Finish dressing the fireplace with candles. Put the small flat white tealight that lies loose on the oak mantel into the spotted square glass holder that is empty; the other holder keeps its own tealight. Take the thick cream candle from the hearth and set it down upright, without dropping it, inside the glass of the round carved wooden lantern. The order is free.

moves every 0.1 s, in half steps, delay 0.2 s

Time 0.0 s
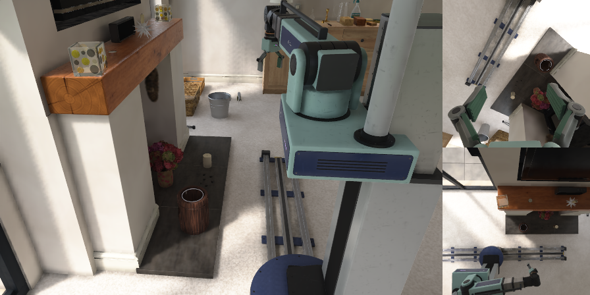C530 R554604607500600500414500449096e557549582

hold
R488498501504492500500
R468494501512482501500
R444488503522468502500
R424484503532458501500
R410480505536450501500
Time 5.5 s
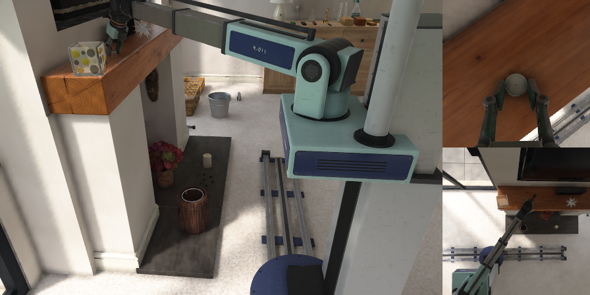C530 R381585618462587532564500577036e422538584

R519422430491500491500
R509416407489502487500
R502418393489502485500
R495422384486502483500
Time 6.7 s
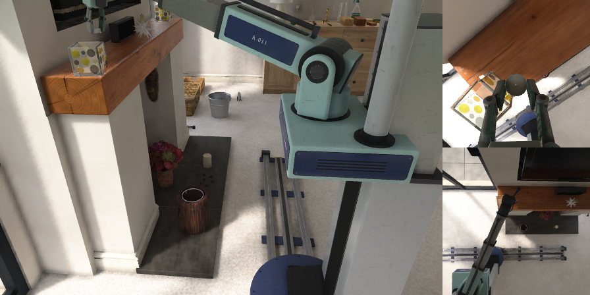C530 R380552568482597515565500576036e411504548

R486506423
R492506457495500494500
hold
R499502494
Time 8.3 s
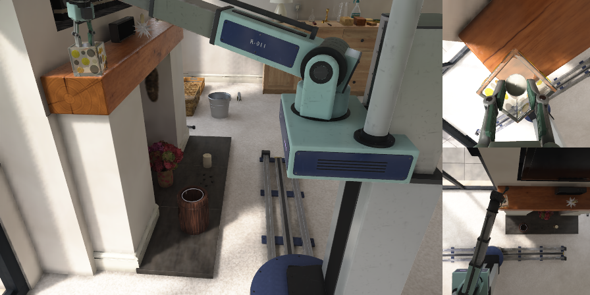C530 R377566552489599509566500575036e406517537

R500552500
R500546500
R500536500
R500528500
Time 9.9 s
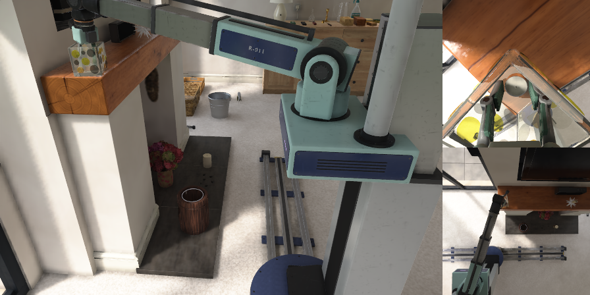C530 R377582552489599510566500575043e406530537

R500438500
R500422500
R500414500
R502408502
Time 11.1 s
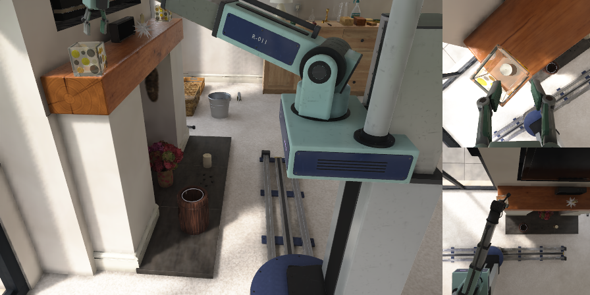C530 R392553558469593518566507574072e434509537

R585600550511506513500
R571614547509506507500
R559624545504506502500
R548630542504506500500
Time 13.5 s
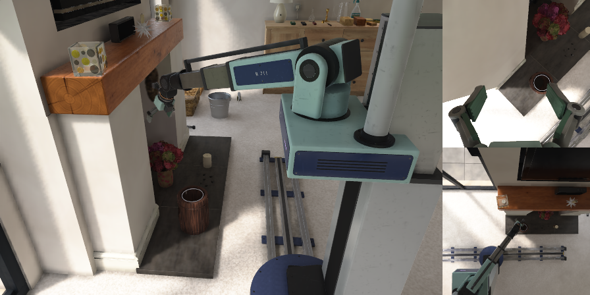C530 R428657595463587534575506566095e466601559

B500493500
B500485500
B500476500
B500468500
B501461500
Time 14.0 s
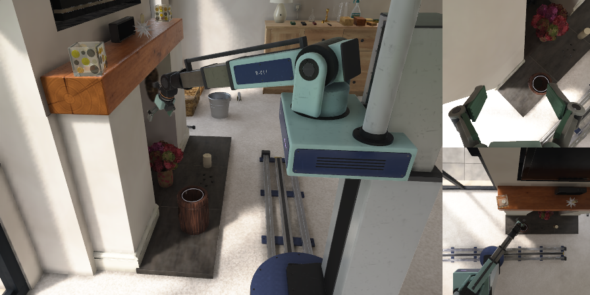C530 R428657602463587534575506566095e466601564

B501454500
B500447499
B500442499
B501437500
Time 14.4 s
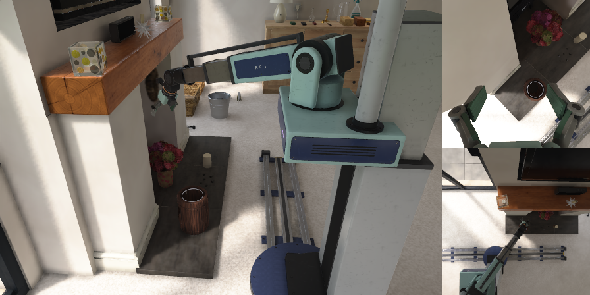C530 R430657618463587534575506566095e468601582

B501433500
B500429500
B500426499
B501425500
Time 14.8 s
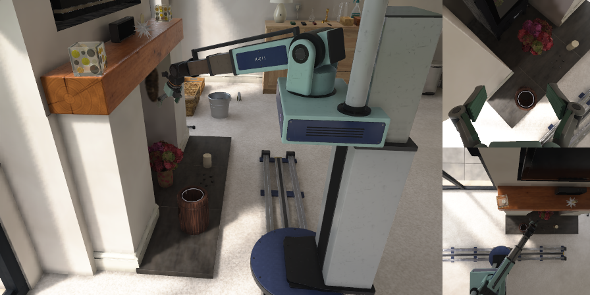C530 R433657649463587534575506565095e471601609

B501424500
B501425500
B501426499
B501428499
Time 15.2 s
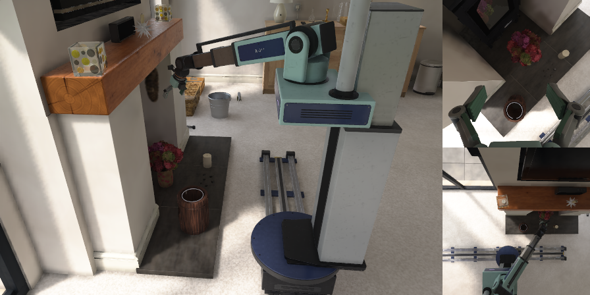C530 R436657677463587534575506565095e474601641

B500431499
B500435500
B501440500
B501445500
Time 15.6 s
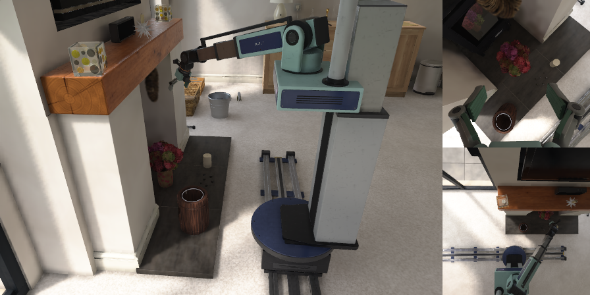C530 R439657709464587534576506565095e477601669

B501451500
B501458500
B500466500
B500473500
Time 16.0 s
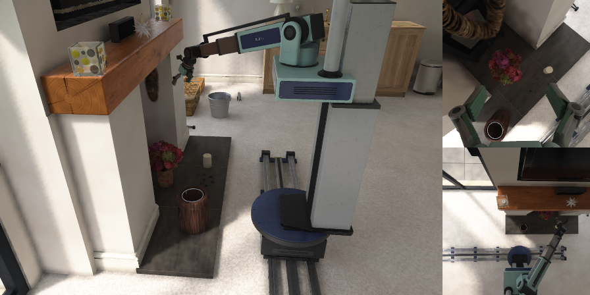C530 R440657726464587534576506565095e479600690

B500481500
B500489500
hold
hold
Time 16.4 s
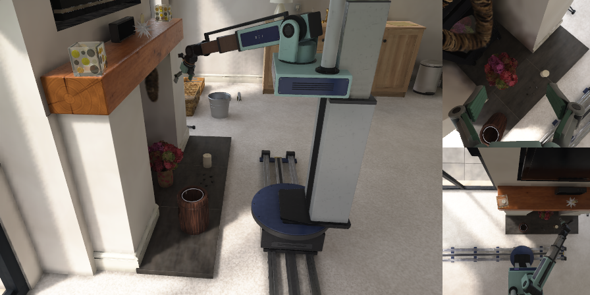C530 R441657735464587534576506565095e480601699

hold
hold
hold
hold
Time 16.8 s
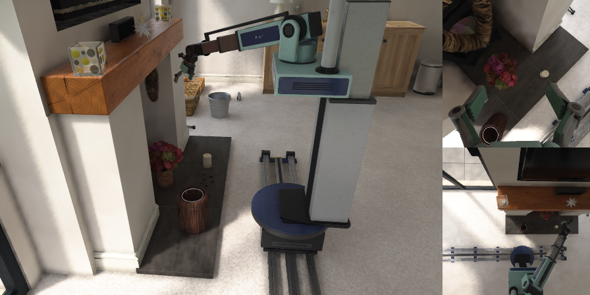C530 R441657735464587534576506565095e480601699

R500504500
R500512500e500512500
R500524500e500524500
R500538500e500538500
R500548500e500548500
R500560500e500558502
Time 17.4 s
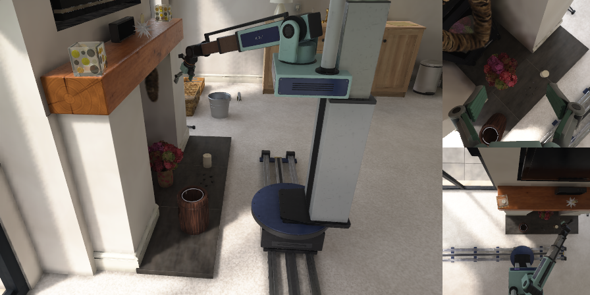C530 R441659735464587534576506565095e480604699

R500566500e500564502
R500566500e500564502
R500564500e500564500
R500560500e500560500
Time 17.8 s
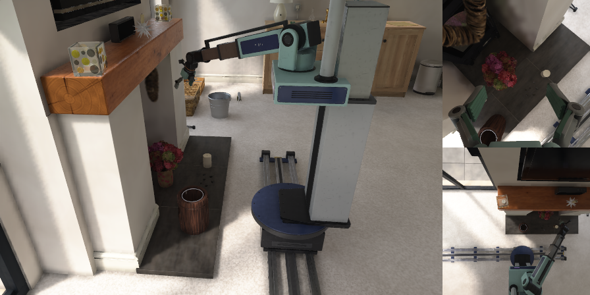C530 R441669735464587534576506565095e480614699

R500560500e500560500
R500560500e500560500
R500560500e500560500
R500558500e500558500
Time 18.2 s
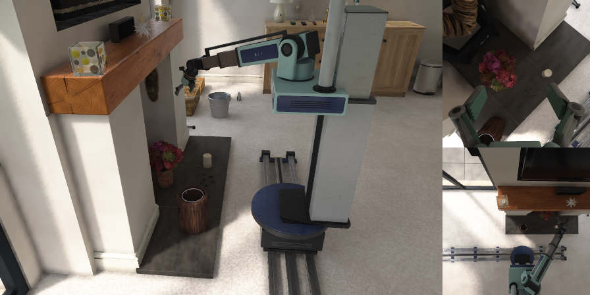C530 R441679735464587534576506565095e480624699

R500554500e500556500
R500558500e500558500
R500560500e500560500
R500560500e500560500
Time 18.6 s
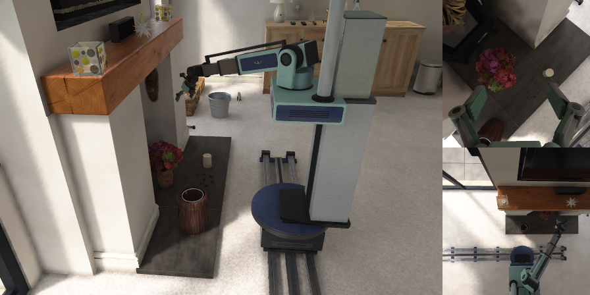C530 R441690735464587534576506565095e480634699

R500560500e500560500
R500560500e498558500
R500556500e500556500
R500554500e500554500
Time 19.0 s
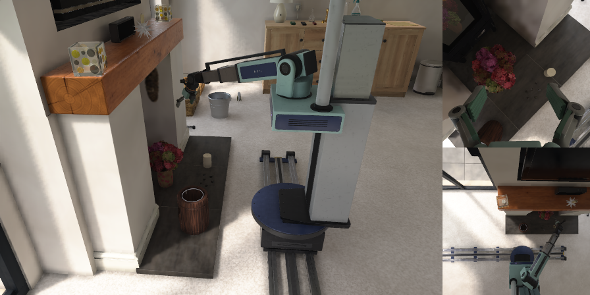C530 R441699735464587534576506565095e480644699

R500550500e500552500
R500554500e500554500
R500554500e500554500
R500550500e500550500
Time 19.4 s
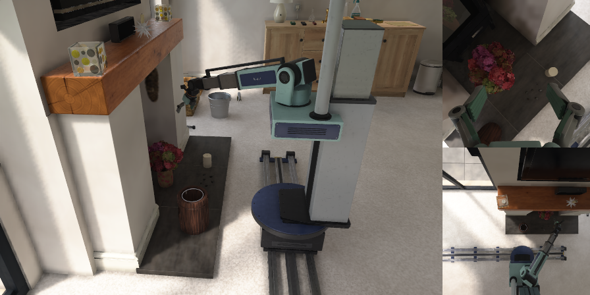C530 R441709735464587534576506565095e480653699

R500540500e500542500
R500526500
hold
hold
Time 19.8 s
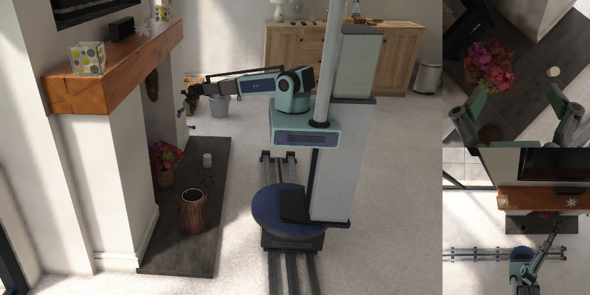C530 R441716735464587534576506565095e480660699

hold
R508510523
R517520551500502500500
R528534584500504500500
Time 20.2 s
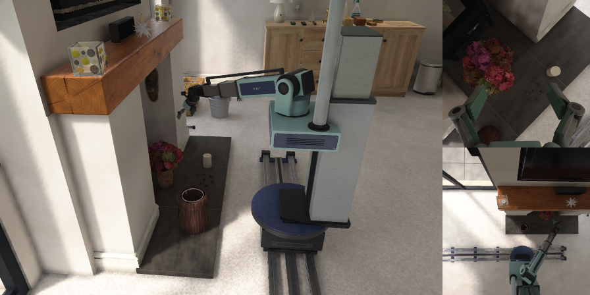C530 R442717735464587534576506565095e480660699

R534546601502506500500
R540562607504506498500
R542578600506506497500
R542598584506506495500
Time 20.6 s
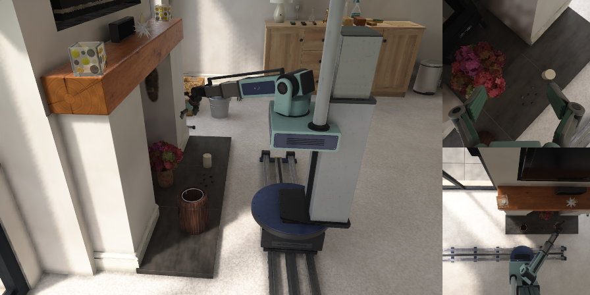C530 R448725752465586536577505563095e483667712

R543610572506508495500
R542618558504508498500
R541622552504508498500
R541626546502506498500
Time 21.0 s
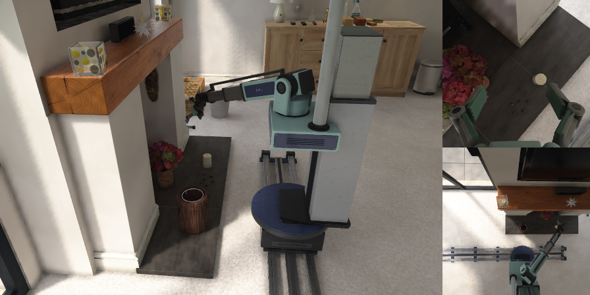C530 R454743764468586540580502560095e486682722

R540626544502506498500
R540628540498506496500
R542628538495506494500
R542630538487506489500
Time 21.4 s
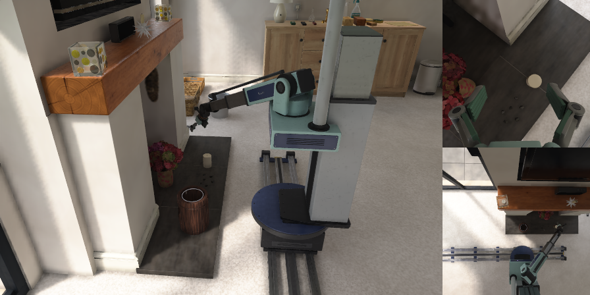C530 R460761771470586541582501558095e490701729

R540628536481506486500
R538626535472506481500
R537620531466506477500
R533614525461504474500
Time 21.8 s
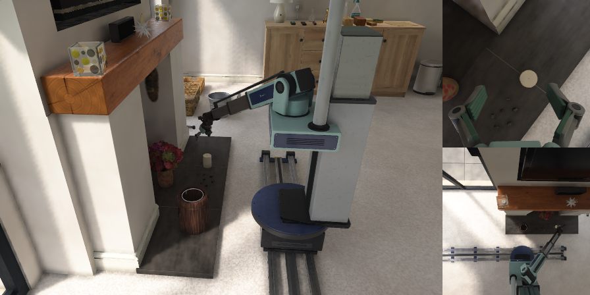C530 R467782777477591534584500555095e492718740

R530606521459504474500
R524596518461504476500
R519586512464504477500
R511574507472502483500
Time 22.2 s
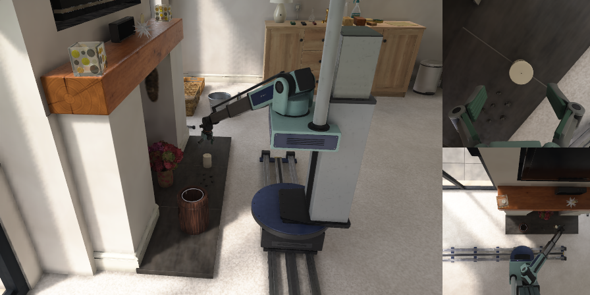C530 R472800781492599513585500553095e488731755

R506564503481502488500
R502556502
R502548500
R500532500
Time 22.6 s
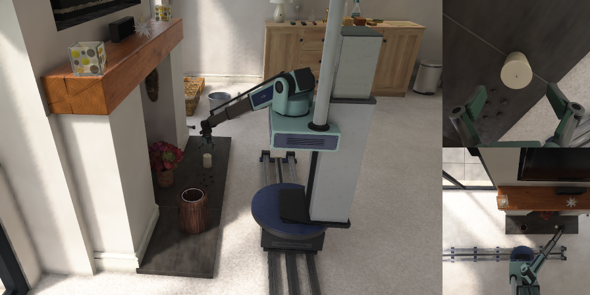C530 R473812782500600500586500552095e484741763

R500516500
hold
hold
hold
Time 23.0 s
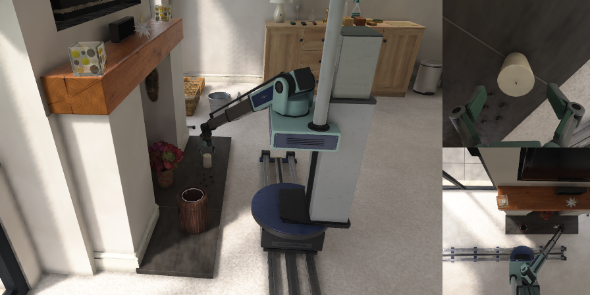C530 R474816782500600500586500551095e484745764

R497510506
R493520511500500500462
R493520511
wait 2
R500502500
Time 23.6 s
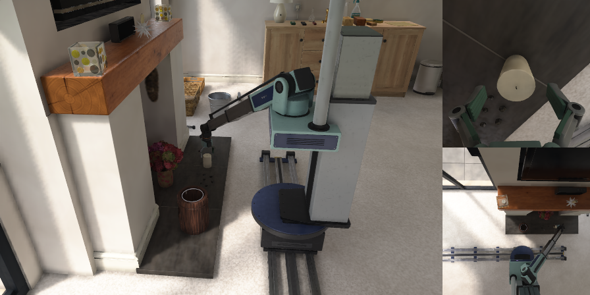C530 R473818783500600500586500551087e483748765

hold
R500498500
R500478498500498500491
R499452490
R497422464500494500500
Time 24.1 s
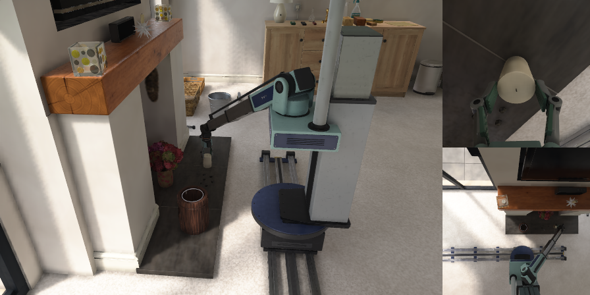C530 R473818783500600500586500551063e483747765

R494408434500492500500
R493408404500490500500
R491416388500488500500
R490424380500488500500
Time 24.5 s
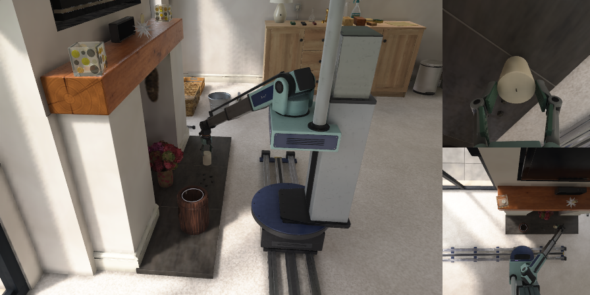C530 R472805775500600500584500555062e483735757

R488428377500488500500
R490432372500488500500
R489436370500488500500
R489440370498488500500
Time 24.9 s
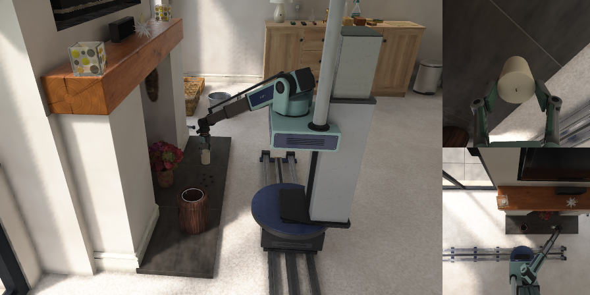C530 R470793754500600500580499561062e483723737

R489442368498488500500
R489442368498488500500
R489442368500488500500
R489444368500488500500
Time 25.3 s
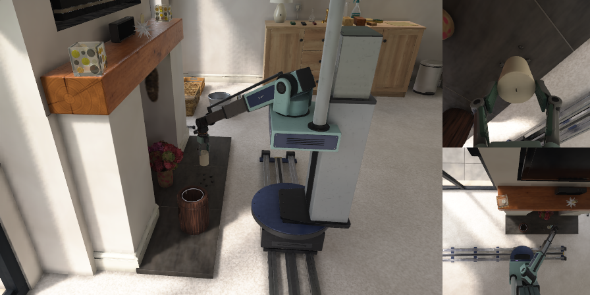C530 R469785736500600500576500565062e482713717

R489444368500488500500
R491446368498488500500
R491446366498488500500
R491446366498488500500
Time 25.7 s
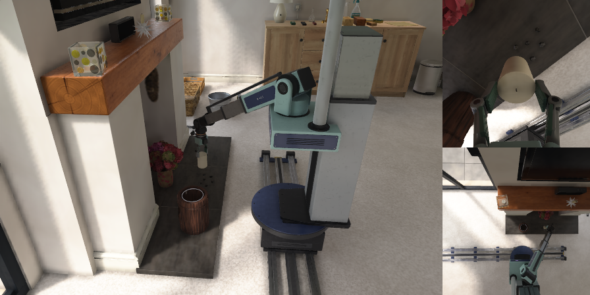C530 R467776714500600500571499570062e482704696

R491446366500488500500
R491448366500488500500
R493448366500488500500
R493448366498488500500
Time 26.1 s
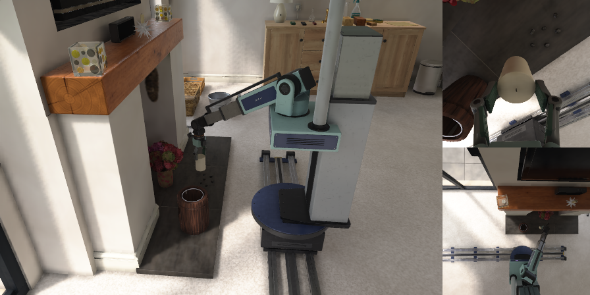C530 R465766689500600500565499576062e482696676

R493448366498488500500
R493450366498488500500
R493454364500488500500
R493460362500488500500
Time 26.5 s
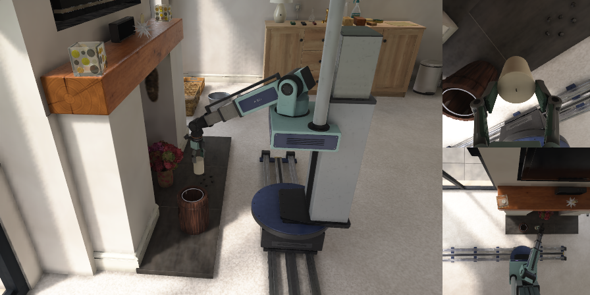C530 R464759669501600500561500579062e482688656

R494468360500488500500
R494478360498488500500
R494490360498488500500
R493504364498488502500
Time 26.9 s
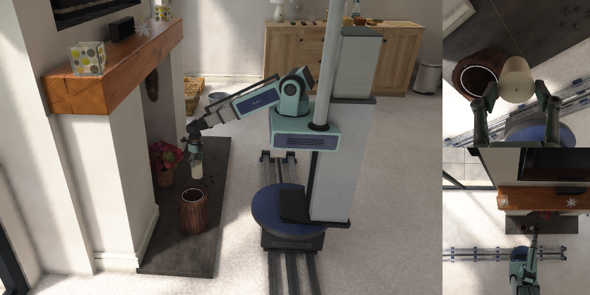C530 R463752644501600501554499584062e483682636

R494514372498488500500
R496516394498490500500
R496516422
R498510454
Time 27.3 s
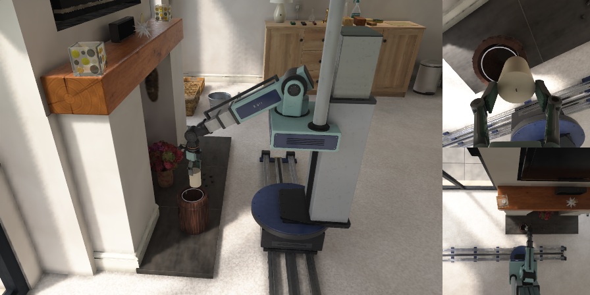C530 R462753624500600500549499587062e483683618

hold
hold
hold
hold
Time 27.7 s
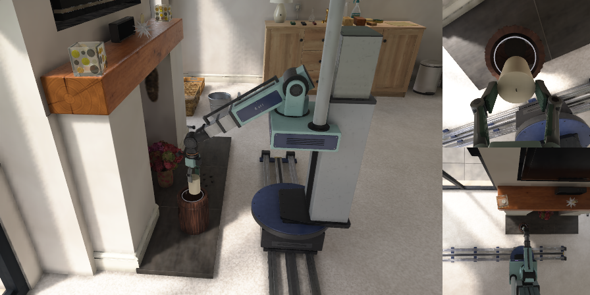C530 R462755616500600500548500588062e482684614

R498524500
R496550500
R494576501
R494590501
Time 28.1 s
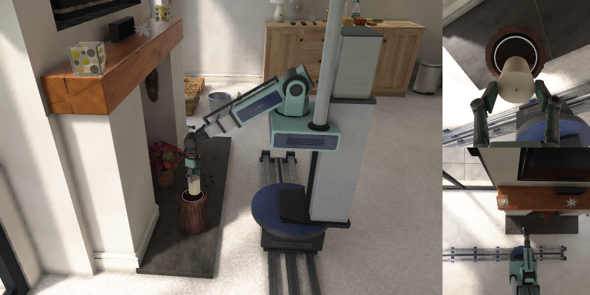C530 R461759617500600500548500588062e482687614

R498598500
R500604500
R500606500
R500608500
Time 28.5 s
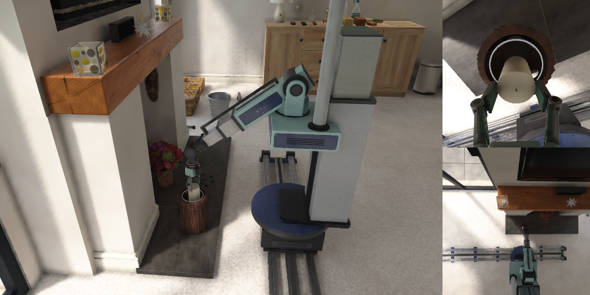C530 R461774617500600500548500588062e480701614

R500608500
R500608500
R500604500
R500598500
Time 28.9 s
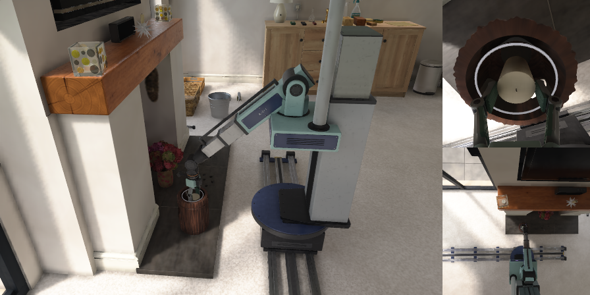C530 R461792617500600500548500588062e479718614

R500582500
R502566500
R500550500
R500542500
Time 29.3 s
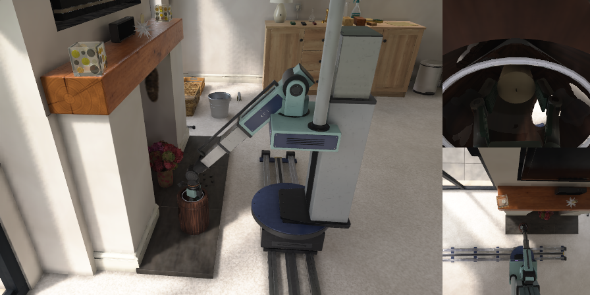C530 R461807617500600500548500588062e478732614

R500532500
R500524500
R500514500
hold
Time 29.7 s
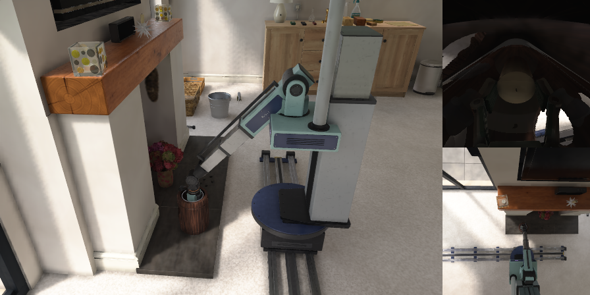C530 R461813617500600500548500588062e477738615

hold
R500498500
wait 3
R500500500500500500510
R500500500500500500504
hold
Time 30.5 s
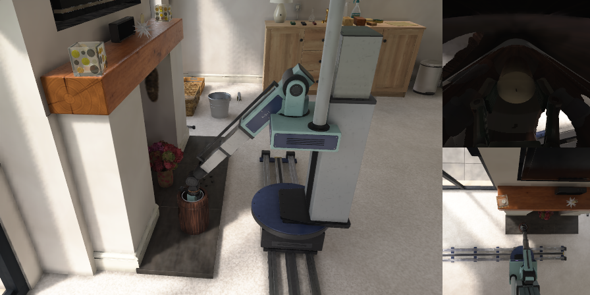C530 R461814617500600500548500588062e477738615

R500488500
R500472500
R500448500
R500430500
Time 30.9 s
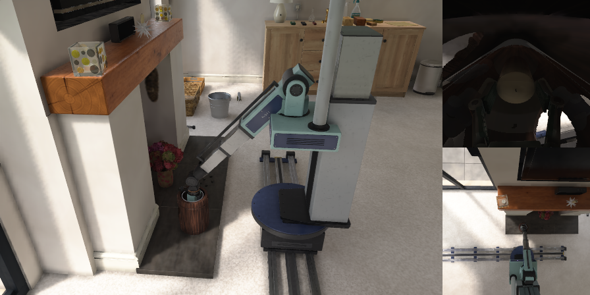C530 R461813617500600500548500588067e477737614

R500410500
R500396500
R500386500
R502382500500500502500
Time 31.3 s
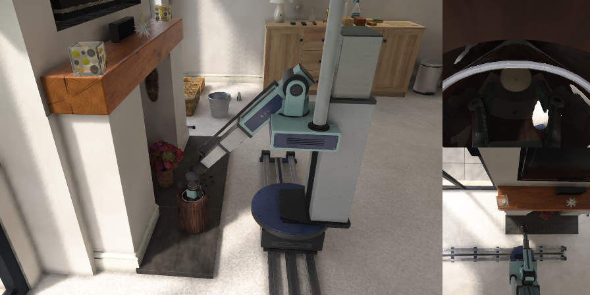C530 R461801617500600500548500588067e478724614

R510382499503500510500
R524386498504500520500
R550396495505500530500
R574408493505500536529
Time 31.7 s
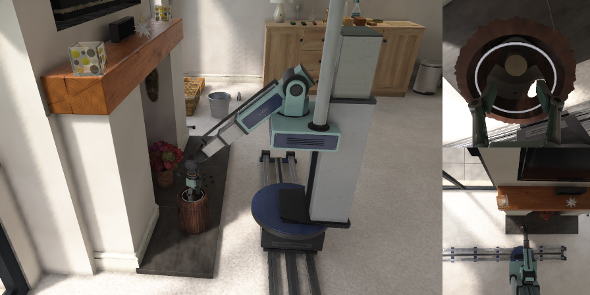C530 R461782617498600500548501588067e483706614

R594426491503500530500
R602440490502500522500
R590456491501500512500
R572470493
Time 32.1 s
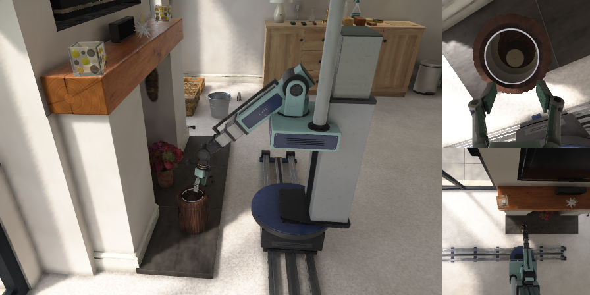C530 R476766615479598503547507588087e505693611

R542482496
R522492498
hold
hold
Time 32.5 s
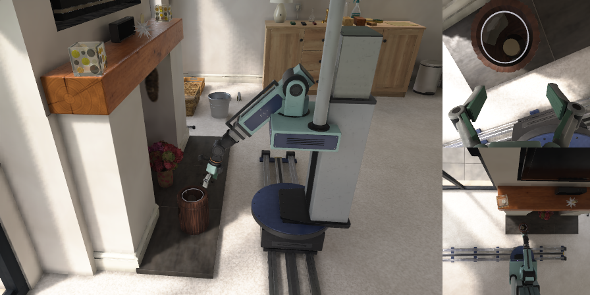C530 R485762614477597503547508588096e516689610

hold
hold
hold
hold
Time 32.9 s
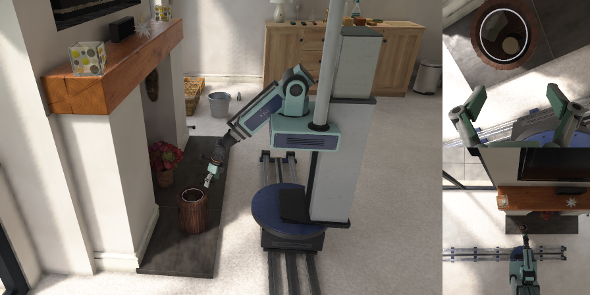C530 R485762614477597503547508588096e516689610

hold
hold
hold
hold
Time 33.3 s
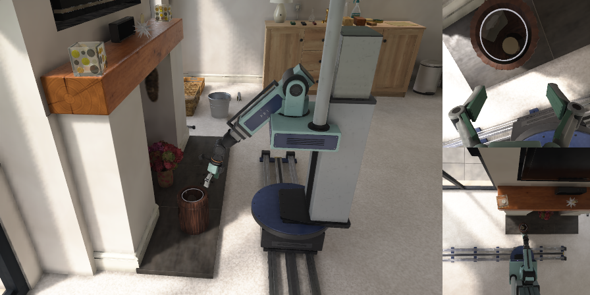C530 R485762614477597503547508588096e516689610

hold
